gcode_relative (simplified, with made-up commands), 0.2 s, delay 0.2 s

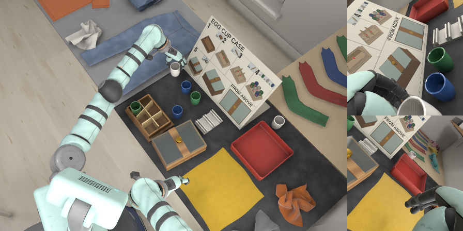R 405 9 198, 0 0 -100, 100 0 0, 81, tips 13 -10 103, 18 89 104, 3 90 105. L 675 496 122, 0 0 -100, -77 64 0, 38, tips 13 -12 104, 18 -64 105, 3 -62 105. Base. Camera 312 -190 1228, 20 39 -90, 89 -46 0

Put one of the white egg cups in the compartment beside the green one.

T1 G91 G1 X-0.1 Y0.3 Z0.0
T2 G91 G1 X-25.0 Y-13.6 Z2.8 A0.0 B0.0 C0.0 S23.5
